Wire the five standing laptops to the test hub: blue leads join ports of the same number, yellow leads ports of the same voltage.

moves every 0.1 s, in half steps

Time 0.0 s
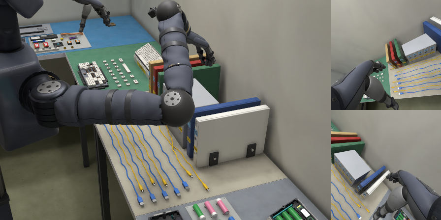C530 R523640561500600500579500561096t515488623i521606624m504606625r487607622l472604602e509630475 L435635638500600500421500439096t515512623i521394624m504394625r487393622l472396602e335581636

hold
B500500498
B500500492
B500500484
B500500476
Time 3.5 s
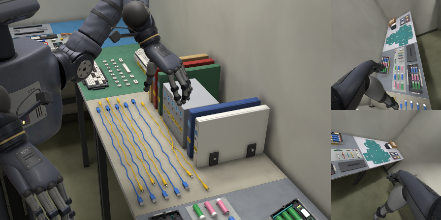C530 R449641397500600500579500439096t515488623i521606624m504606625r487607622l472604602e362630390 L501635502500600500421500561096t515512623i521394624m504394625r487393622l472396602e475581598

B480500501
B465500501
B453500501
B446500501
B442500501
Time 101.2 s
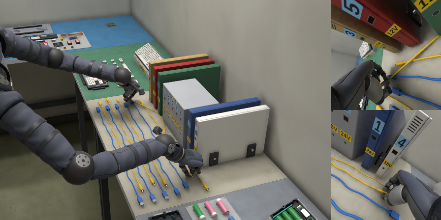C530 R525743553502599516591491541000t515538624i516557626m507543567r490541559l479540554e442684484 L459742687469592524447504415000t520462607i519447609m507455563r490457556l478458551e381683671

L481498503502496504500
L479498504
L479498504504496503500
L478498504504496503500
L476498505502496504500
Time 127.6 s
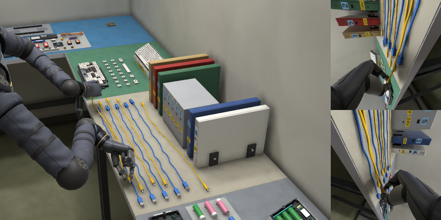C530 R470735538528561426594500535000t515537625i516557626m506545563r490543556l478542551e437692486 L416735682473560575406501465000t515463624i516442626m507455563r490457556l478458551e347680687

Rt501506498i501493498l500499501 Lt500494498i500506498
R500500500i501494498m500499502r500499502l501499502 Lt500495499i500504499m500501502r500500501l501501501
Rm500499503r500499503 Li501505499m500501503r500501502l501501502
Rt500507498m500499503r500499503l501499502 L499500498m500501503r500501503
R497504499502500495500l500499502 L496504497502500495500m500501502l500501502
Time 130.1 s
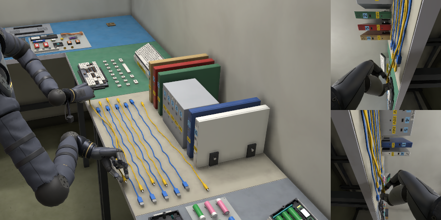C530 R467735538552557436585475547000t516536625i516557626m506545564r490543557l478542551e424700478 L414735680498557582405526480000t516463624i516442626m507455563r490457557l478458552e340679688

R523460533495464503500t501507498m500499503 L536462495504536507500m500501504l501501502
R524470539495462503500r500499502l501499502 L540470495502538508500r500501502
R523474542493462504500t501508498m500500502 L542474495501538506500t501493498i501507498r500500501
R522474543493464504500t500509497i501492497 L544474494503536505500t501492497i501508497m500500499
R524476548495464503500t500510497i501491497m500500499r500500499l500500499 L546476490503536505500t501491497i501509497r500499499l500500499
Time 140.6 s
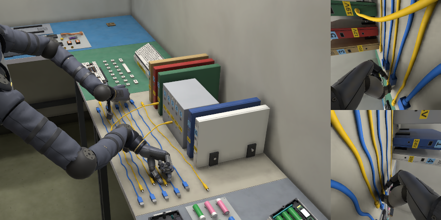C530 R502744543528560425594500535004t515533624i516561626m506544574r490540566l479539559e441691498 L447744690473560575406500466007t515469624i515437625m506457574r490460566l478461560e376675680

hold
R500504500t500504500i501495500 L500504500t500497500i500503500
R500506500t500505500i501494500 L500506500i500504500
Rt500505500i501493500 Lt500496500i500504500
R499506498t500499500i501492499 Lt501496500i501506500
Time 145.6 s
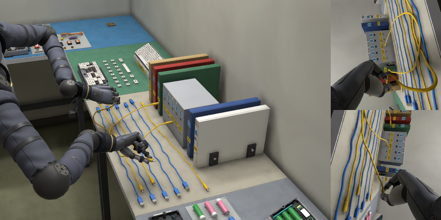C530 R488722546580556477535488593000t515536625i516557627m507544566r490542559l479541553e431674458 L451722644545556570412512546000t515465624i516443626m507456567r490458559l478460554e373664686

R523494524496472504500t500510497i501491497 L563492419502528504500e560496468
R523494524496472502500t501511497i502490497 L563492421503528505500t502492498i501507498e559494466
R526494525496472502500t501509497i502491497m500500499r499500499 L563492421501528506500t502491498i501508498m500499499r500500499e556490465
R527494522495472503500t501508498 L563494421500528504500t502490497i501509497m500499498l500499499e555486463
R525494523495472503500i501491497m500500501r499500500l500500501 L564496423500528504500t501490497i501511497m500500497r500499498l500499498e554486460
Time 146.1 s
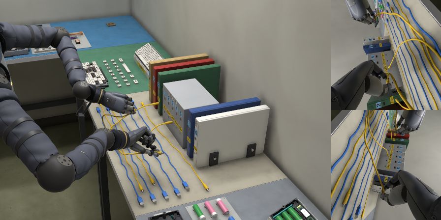C530 R495720554582557496510493599000t515536625i517557627m507544565r490542558l478541553e435668458 L469720621559557557427507568000t516464624i516443626m507456566r490458559l478460554e390662677

R525498523496472504500r500500501 L563498426501528506500t502489496i502512496m500500497r500499498e549486460
R525506523496470504500i500492498 L567504433501530506500i502511496l500499498e547486456
R525514523495468503500 L571514440502532504500r500499498e545486455
R526520521495468503500i501492498r500499501l501500501 L571520446502532504500t501489497m500499499
R526524521496470504500i502490497 L572524453501530506500
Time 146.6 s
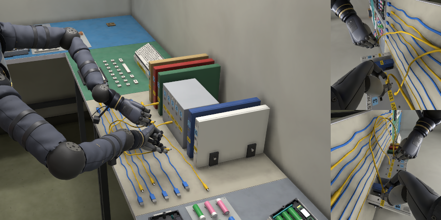C530 R502723561579560516481498598000t515536625i516558627m507544567r490542559l478541554e442661462 L489723603570559540449502586000t516464624i516444626m507455563r490457556l478458551e403658664

R530526519497474504500 L571526462501528506500
R531524518496478502500t500509497 L565526474500522504500
R533522517496486502500t500509497i501492497r500501499l500500499 L553524489499514503500
R535516516498494501500 L541520502500508500500
R526512512t501508498i501492498 L529514508t502490497i501508498
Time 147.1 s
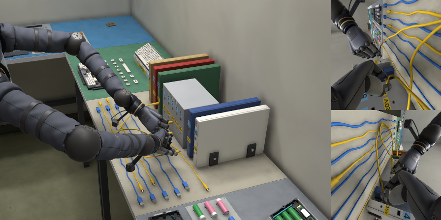C530 R511729566574562527465500594000t514537625i516558626m507544567r490542559l478541554e450656473 L506730596574561528465500594000t515465624i516444626m507455563r490457556l478458551e410659651

R515508508r500500501l501500501 L517506507500500500500t501493498i500506498m500501501r500500501
R505504502m500500501 L506502504t501494498i501505498m500501502r500501502l501501502
Rt500507498i501491497 L502500499i501506498m500501503r500501503
L500500500m500501503l501501503
Lr500501502
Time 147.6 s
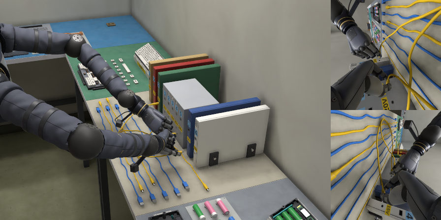C530 R513730567574562527465500594000t514536625i516557627m507544568r490542560l479541555e451657475 L508731597574562528465500594000t516465624i516443626m507456566r490458559l478459553e411660650

hold
hold
L505502502501504497500t501491497i501509497
L510502506501508497500t501490497m500499499r499499498l500500499
L510502506501506497500m500499498l500499498
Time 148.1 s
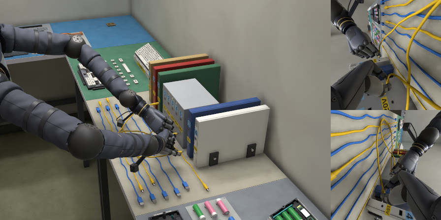C530 R513730567574562527465500594000t514536625i516557627m507544568r490542560l479541555e451657475 L510731598576560526468500595000t515464624i516443626m507456566r490458559l478459554e411661650

L510500506r500499498
L506500504500502500500m500500498r500499498l500499498
L509498504500504500500t501490497m500500498
L510498506500504500500
L508498507500504500500t501489497i502510497
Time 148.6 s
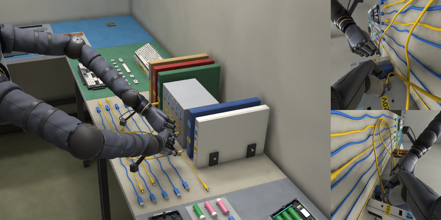C530 R513730567574562527465500594000t514536625i516557627m507544568r490542560l479541555e451657475 L512731599576560523471500596000t516464624i516443626m507455563r490457557l478458551e411661649

L506498508t501487496i502512496r500500499
Lt500486495i502514495
Lt500484494i502516494
Lt500483493i503518493
Lt501479491i504523490
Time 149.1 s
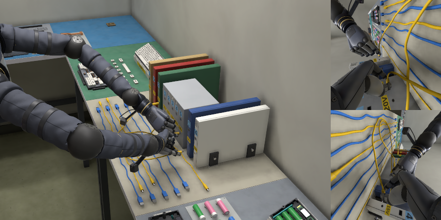C530 R513730567574562527465500594000t514536625i516557627m507544568r490542560l479541555e451657475 L512731599577560522472500596000t516463624i516443626m507455563r490457556l478458551e411661649

L508500507500502500500t502476490i505526489
L512500510500506500500t502475489i505526488
L513500513502506499500i504527488
L514500515502504499500
L518500518502504499500
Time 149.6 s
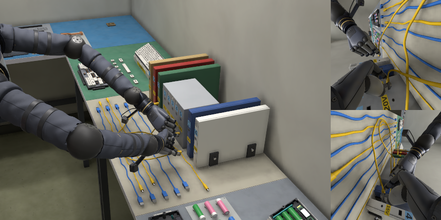C530 R513730567574562527465500594000t514536625i516557627m507544568r490542560l479541555e451657475 L513731600578561518477500597000t517462623i516443626m507455563r490457556l478458551e411661648

L521498519501504497500
R502502504 L516500519t500477490
R502502504500498500500 L516498519502500499500
hold
hold
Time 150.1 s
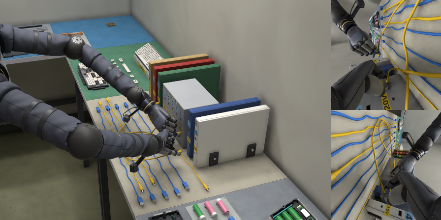C530 R512730567574561528464500593000t514536625i516557627m507544568r490542560l479541555e451657476 L513731600578561515481500598000t518462623i516443626m507455563r490457556l478458551e411661648

hold
L510500511t499488496i502515495
L505500506t500501500i500501500
L502500504t500502500i500499500
L498498501t500503500i500498500
R499500498 L494494496t500503500i500497499
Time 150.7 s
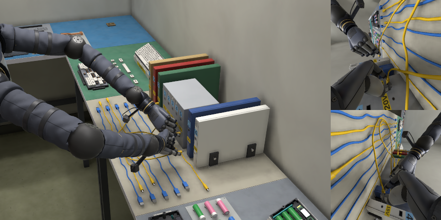C530 R513731567574562528464500593000t514536625i516557627m507544568r490542560l479541555e451657476 L513731600578560517479499598001t518464623i516440627m507455563r490457556l478458551e411661649

R499500498 L489488496t499506500i499493499m500500502r500501502l500501501
R499500503 L482478496t498505501i499494499m500501505r500503503l501502505
R502498508 L475470499i500497500m500501504r500502506l500501503
R504498518 L462462510t498501501i500501500m499501507r500501504l501502504
R506500530 L453460522l501502503
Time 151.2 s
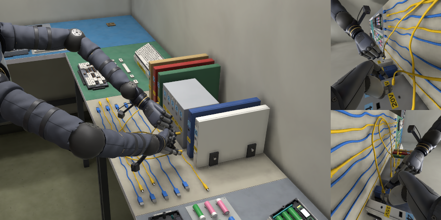C530 R514730569574562528464500593000t514536625i516557626m507544568r490542560l479541555e452657477 L507724600578560517479499598010t516470624i515435626m507457568r490460561l478460555e409654656

R506500539 L453466535t499500500m500500505r500500502
R505498542 L459478543r500500502l500500502
R505500533 L471488539m500500502r500500502
R504500522 L482494527r500500502l500500501
R503500510 L492498511r500500502l500500501
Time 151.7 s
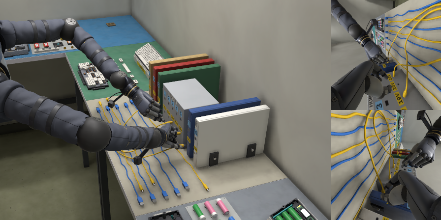C530 R515731578574562528464500593000t514536625i516557626m507544568r490542560l479541555e455658485 L498718610578560517479499598009t515470625i515436626m506457573r490460564l478461558e402649668

L496500502r500500502
hold
R500498500
Rt501510497i502490497 Ll501500501
R504500503502500499500t501512496i502489496m500500498r500500498l500500499
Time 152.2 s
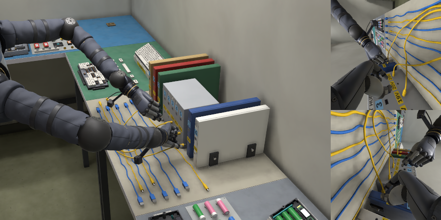C530 R515730579574562528464500593000t514536625i516557626m507544568r490542560l479541555e455658485 L497718610578560517479499598009t515470624i515436626m506457574r490460566l478461559e401649669

R509500504501498497500i502488496m500500497l500500498
R511500504r500501497
R511498504m500500497l500501498
R508500503m500501498r500501498
R508498503500498500500 L500498500
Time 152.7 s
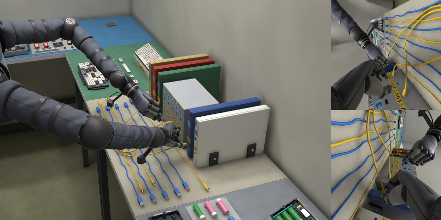C530 R518731580574561529463500593000t514537625i516557626m507545564r490543557l478541552e455658487 L497718610578560517479499598009t515470624i515436626m506457574r490460566l479461560e401649669

R510498502500496500500
R512498501500494500500t501514496i502486496m500500499l500500499
R510498502t501515495i503484495
R508498503t501517494i503482494r500500499 L501502502
Rt500518493i503480492
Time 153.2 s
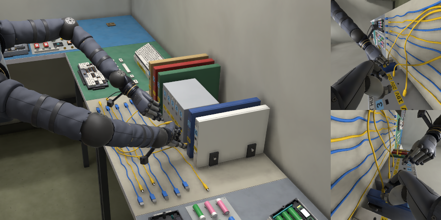C530 R519730580573561531460500592000t515537625i517557627m507545563r490543556l478541551e456657489 L497718610578560517479499598009t515470624i515436626m506457574r490460566l479461560e401649668

Rt500520492i503479491
Rt501521492i504478491
R509500500502496499500t501521492
R509502500502492499500
R511502499500492500500
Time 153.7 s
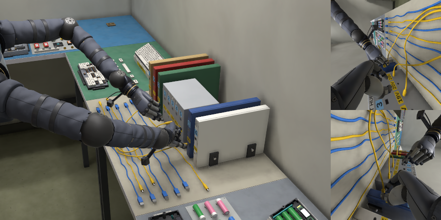C530 R519730580572561534457500590000t515537625i516557626m507545563r490543556l478541551e456657489 L497718610578560517479499598009t515470624i515436626m506457574r490460566l479461560e401649669

R512500501
hold
R513498503
R513498504499498498500
hold
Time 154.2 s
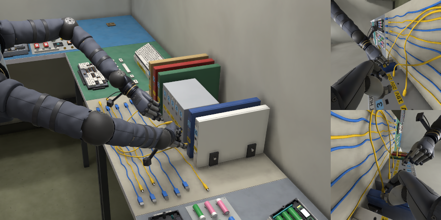C530 R519730580571561536455500589000t516537625i516557626m507545563r490543556l478541551e457656491 L497718610578560517479499598009t515470624i515436626m506457574r490460566l479461560e401649669

R513500503
Rt499521491
hold
hold
R510500502t499511497i502489497
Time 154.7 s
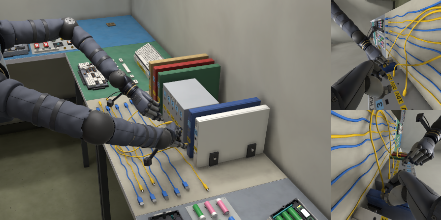C530 R519730580570561536454500589000t516538624i516557626m507545563r490543556l478541551e457656491 L497718610578560517479499598009t515470624i515436626m506457574r490460566l479461560e401649669

R507500501t500500501i500499500
Rt500498500i500501500
R504502500500502500500t500497500i500502499
R497504499500506500500t500496499i500503499 L502500499
R490504498502512499500t500494500i499506499m500500502r500499502l500499501
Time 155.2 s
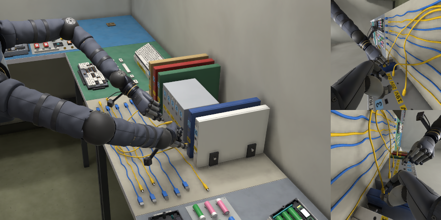C530 R520731580571561535456500590003t516534625i516560626m507545563r490543556l478541551e457656490 L497718610578560517479499598009t515470624i515436626m506457574r490460566l479461560e401649669

R487504497501514497500t499495500i499505499m500497504r500497503l501497503
R486504498499512498500t499498500i499502500m500500505r500498506l501498505
R491502500500508500500i500499500m500498505r500499504
Rt500501500m499500507r500500503
Rr500500502l500501503
